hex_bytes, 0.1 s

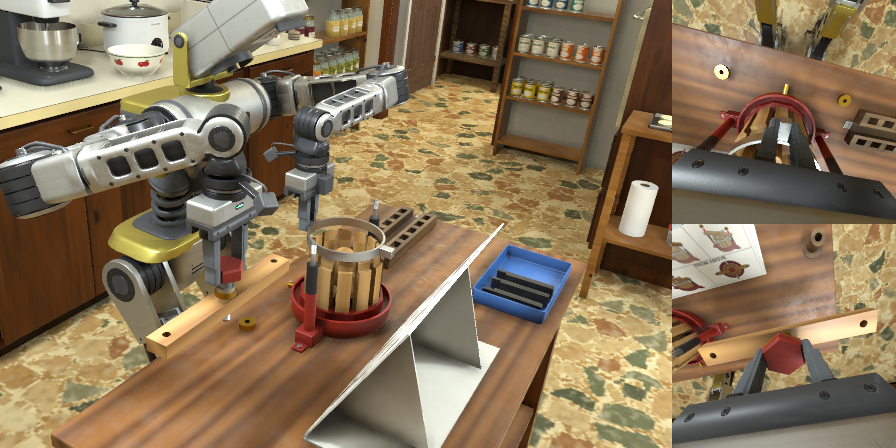R -127 485 832, 0 100 0, -50 0 -87, 48. L -18 583 1202, -1 100 1, 51 0 86, 16. Base. Camera 764, 3 44 90, 100 -7 0

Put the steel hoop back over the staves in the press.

800800800800800800A7B7FD8018017FD7EA807FFF800800800
